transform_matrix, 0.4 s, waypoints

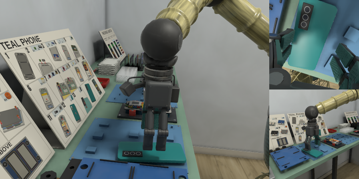R 478 413 53, 1 0 -100, 47 -88 1, 82. Camera 309 860 338, 42 -84 -34, -89 -46 4
matrix: 0.882 0.471 0.014 0.478 0.472 -0.882 -0.003 0.413 0.011 0.010 -1.000 0.053; gripper: 0.082

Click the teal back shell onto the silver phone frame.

matrix: 0.880 0.474 0.003 0.474 0.474 -0.880 -0.001 0.425 0.002 0.002 -1.000 0.042
